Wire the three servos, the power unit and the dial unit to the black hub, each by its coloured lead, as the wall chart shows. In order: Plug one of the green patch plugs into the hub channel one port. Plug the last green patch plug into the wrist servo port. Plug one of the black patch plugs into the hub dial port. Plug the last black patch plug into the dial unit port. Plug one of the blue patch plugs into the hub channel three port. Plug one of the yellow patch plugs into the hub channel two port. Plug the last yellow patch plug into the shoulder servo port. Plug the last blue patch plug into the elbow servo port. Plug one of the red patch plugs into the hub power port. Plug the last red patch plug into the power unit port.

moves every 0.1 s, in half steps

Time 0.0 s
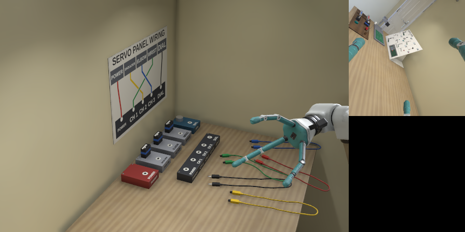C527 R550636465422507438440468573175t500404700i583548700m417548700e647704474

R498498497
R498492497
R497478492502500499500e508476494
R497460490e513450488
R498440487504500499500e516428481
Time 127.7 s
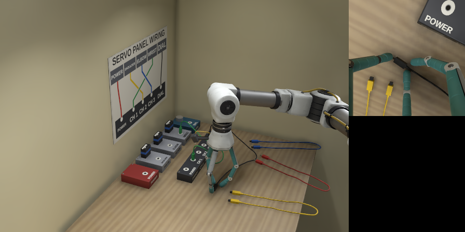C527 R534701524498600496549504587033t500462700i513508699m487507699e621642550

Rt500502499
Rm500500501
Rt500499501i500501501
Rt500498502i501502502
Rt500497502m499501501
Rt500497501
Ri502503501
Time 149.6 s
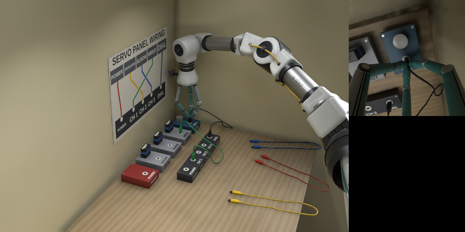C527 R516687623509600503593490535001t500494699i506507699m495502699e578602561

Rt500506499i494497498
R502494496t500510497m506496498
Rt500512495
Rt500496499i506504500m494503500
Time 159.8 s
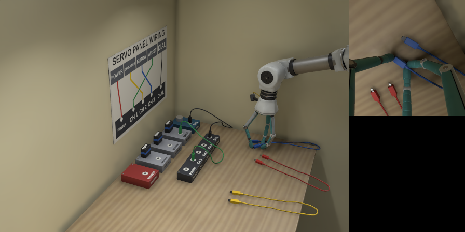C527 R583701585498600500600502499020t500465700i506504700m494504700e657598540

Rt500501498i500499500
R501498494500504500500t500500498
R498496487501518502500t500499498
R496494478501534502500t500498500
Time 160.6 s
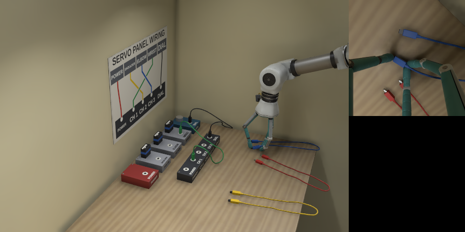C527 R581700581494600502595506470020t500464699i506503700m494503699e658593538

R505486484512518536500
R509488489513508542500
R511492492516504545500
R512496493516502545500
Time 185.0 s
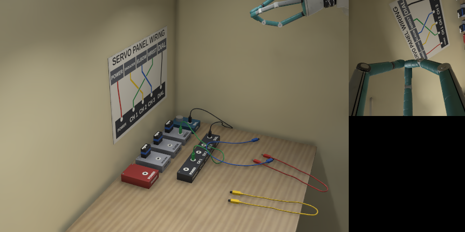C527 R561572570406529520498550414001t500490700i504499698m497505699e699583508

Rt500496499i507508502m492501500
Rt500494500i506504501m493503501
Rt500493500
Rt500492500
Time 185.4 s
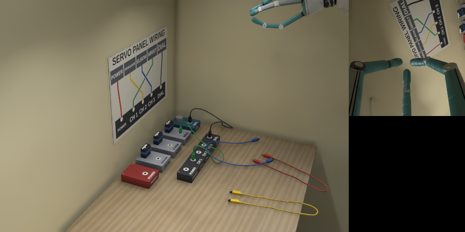C527 R561572570406529520498550414019t500482699i513507700m488507700e699583508

Rt500492500
Rt500491500
Rt500491501
Rt500491500
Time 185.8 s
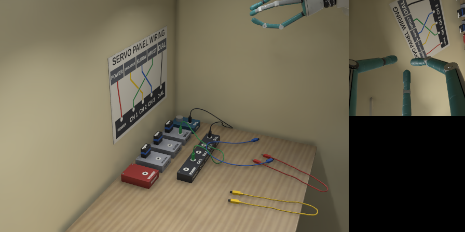C527 R561572570406529520498550414027t500470700i513508700m487508700e699583508

hold
hold
hold
hold
R504526502499504486500e490490503
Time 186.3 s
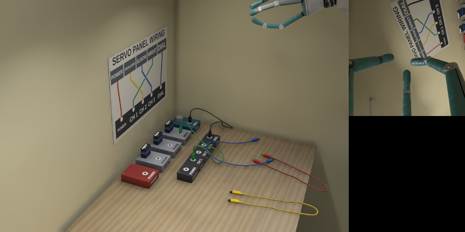C527 R561572570406529520498550414031t500465699i513508700m487508700e699583508

R505554506499510468500e481476501
R505576511498514457500e471464501
R507584512497516452500e462462506
R505584514499516451500e455464510
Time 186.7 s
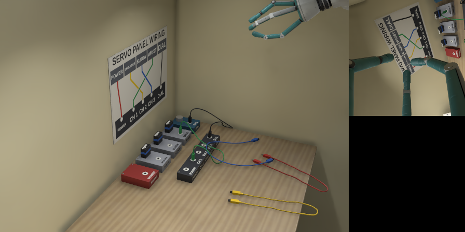C527 R562585572417549525503549413031t500465699i513508700m487508700e696578507

R503586515498516450500e449466518
R502586513498514450500e443470524
R503586515498514450500e438474530
R503586515498516450500e433478534
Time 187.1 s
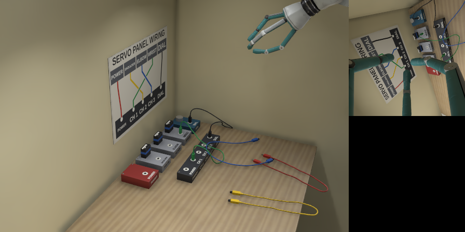C527 R564601575436570531509547412031t500465699i513508700m487508700e688573509

R502586516498516450500e427482539
R499588516496516451500e421482538
R499590516497516452500e415484540
R500594517497518452500e410484536
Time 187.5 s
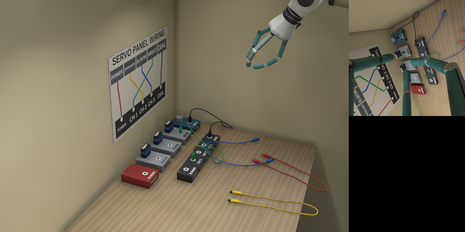C527 R565617579460585534513542410031t500465699i513508700m487508700e676569514

R503602520494524455500e402480532
R506616525489540461500
R511630532482556471500
R516640538477578485500
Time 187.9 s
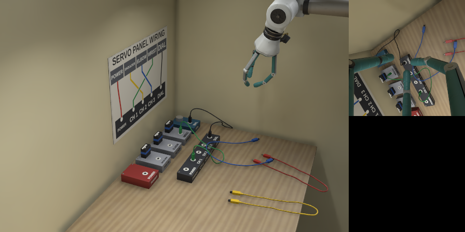C527 R567637583486593533500533406031t500465699i513508700m487508700e660565518

R521644542472592498500
R523644545471604508500
R526640546472608513500
R527640544475604513500
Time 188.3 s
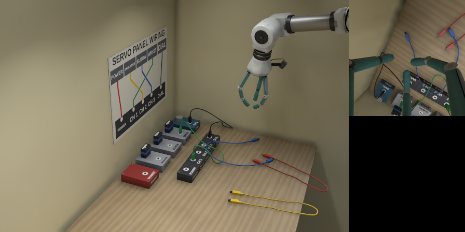C527 R572661590499598521447517417031t500465699i513507700m487508700e648569525

R526640543477596512500
R523634535480576510500
R520626530486554508500
R515616524494530505500
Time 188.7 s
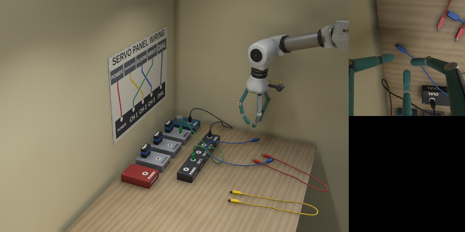C527 R575683595501600510417506444031t500465699i513507700m487508700e642579533

R513604518
R507572510
hold
hold
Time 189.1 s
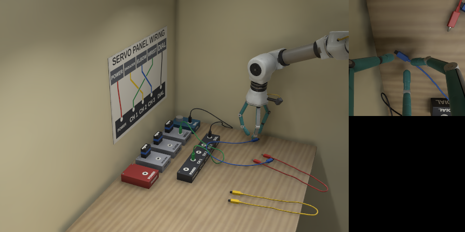C527 R576695598500600509415505447031t500465699i513507700m487508700e640586537

R502498496500500500500
hold
hold
hold
R502506499500504503500
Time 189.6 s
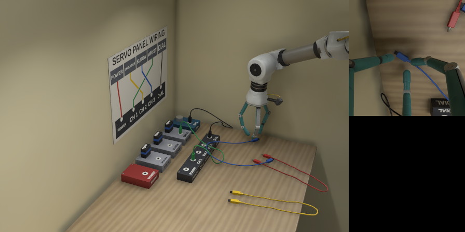C527 R576695597500600509415505447031t500465699i513507700m487508700e640586537

R503518498498508504500
R503524498497510502500
R502524496497508502500
R499518496
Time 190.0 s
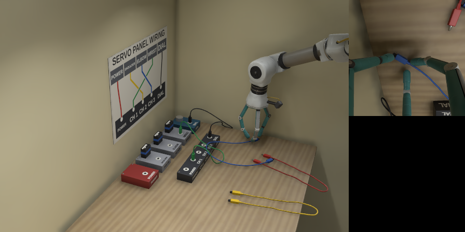C527 R576698597499600508413503451031t500465699i513507700m487508700e640588538

R502514496
hold
hold
R500500497
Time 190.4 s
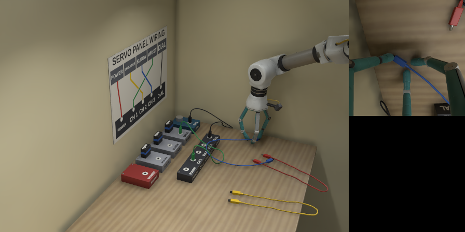C527 R576700597499600507413503451031t500464699i513507700m487508700e640589538

hold
Rt500501501
Ri500501500
Ri488494500m508496500
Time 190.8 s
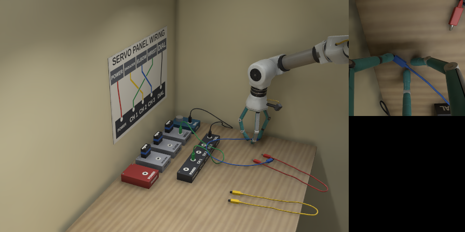C527 R576700597499600507413503451032t500464700i513507700m487508700e640589538

Rt500502500i490495501
Rt500503499i490495501
Rt500504498i491496499
Ri493497498
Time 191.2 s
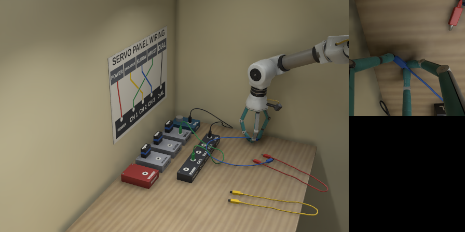C527 R576700597499600507413503451019t500465699i503502701m493504700e640589538

Rt500503498i496498496
Rt500502499i501500497
Rt500502500i505501497
Rt500500502i504500499m503499499
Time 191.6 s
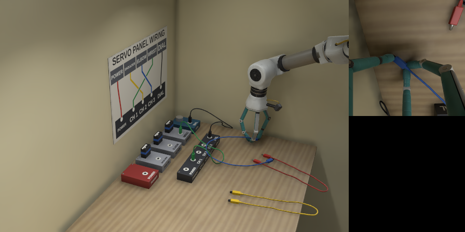C527 R576701597499600507413503451019t500466698i505503698m493504700e640589539

Rt500499503i503500501m505498498
Rt500498503i502499503
Rt500498502i499499502m502499499
Rt500498500i497499501m500499500
